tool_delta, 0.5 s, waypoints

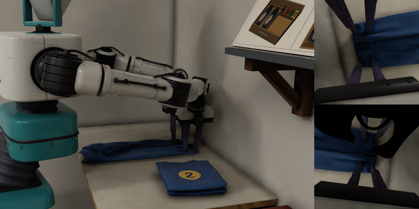R 132 471 1401, -6 96 26, 95 -2 31, 34. L 95 473 1512, 1 100 1, -95 1 -32, 33. Base. Camera 489, 0 21 98, 100 -2 0

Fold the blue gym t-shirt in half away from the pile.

R498495506500500500491 L500505505499500500491 B500500500
